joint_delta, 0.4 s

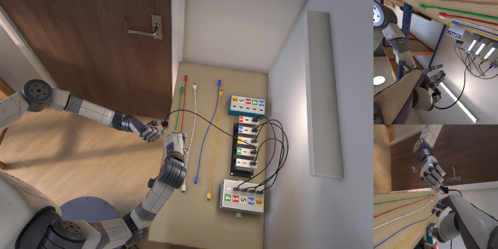R joints 18 14 20 124 40 -97 -70, 531 -321 987, 55 -27 -79, 50 86 6, 30, tips 15 24 124, 24 70 126, 6 69 125, -10 40 66, -21 39 59. L joints 71 1 -119 61 67 62 -94, 563 -220 998, 60 -58 54, 69 72 1, 0, tips 15 -41 124, 16 -60 125, 7 -45 63, -10 -43 56, -22 -42 51. Torso joints 703. Base. Camera 207 -480 2000, 37 17 -91, 50 -86 4

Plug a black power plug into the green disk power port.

R478494500548661524572501t500500500i500500499m500500500r500500499l500500500 L427476527440462483232500t502490496i501511497m500500500r500501500l501501501 T499 B500500500
